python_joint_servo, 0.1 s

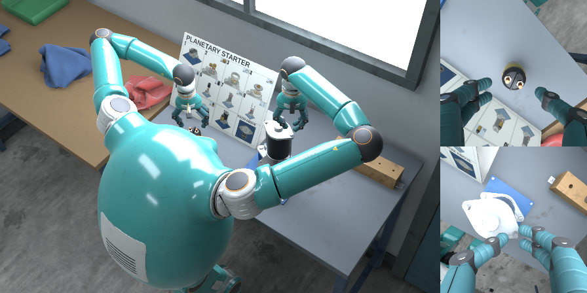R joints 106 65 -70 115 107 -93 129, 398 -143 259, 0 0 -100, 58 -81 0, 14, tips 0 -16 145, 12 15 147, -12 15 147. L joints 84 78 -73 140 -93 81 -148, 308 210 121, 1 0 -100, -65 76 0, 62, tips 0 40 146, 12 -39 147, -12 -39 147. Torso joints 468. Base. Camera -500 -706 1465, 45 44 -78, 63 -77 -8
right.servo_j([1.846, 1.129, -1.228, 2.010, 1.875, -1.621, 2.251])
right.gripper.move(0.014)
right.move_thumb(0.000, -0.016, 0.145)
right.move_index(0.012, 0.015, 0.147)
right.move_middle(-0.012, 0.015, 0.147)
left.servo_j([1.467, 1.357, -1.281, 2.450, -1.616, 1.411, -2.575])
left.gripper.move(0.062)
left.move_thumb(0.000, 0.040, 0.146)
left.move_index(0.012, -0.039, 0.147)
left.move_middle(-0.012, -0.039, 0.147)
torso.move(0.468)
base.move(0.000, 0.000, 0.000)

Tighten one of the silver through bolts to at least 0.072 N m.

right.servo_j([1.840, 1.065, -1.202, 1.995, 1.863, -1.638, 2.023])
right.move_thumb(0.000, -0.015, 0.146)
left.servo_j([1.466, 1.358, -1.281, 2.450, -1.616, 1.411, -2.576])
left.gripper.move(0.063)
left.move_middle(-0.012, -0.040, 0.147)
